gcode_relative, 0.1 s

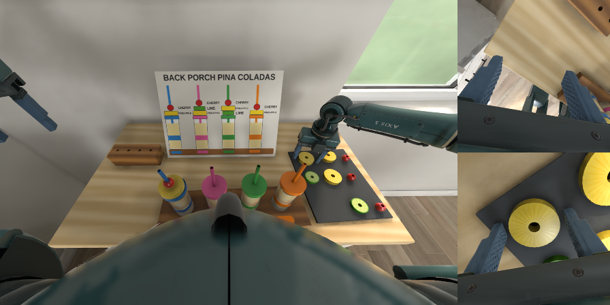R 463 -292 22, 0 0 -100, -27 -96 1, 69. L 339 412 269, -1 0 -100, 42 -91 0, 71. Base. Head 0 50. Camera 106 0 474, 64 0 -77, 0 -100 0

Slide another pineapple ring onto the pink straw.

T1 G91 G1 X-0.4 Y0.0 Z-0.1 A0.0 B0.0 C0.0 S46.1
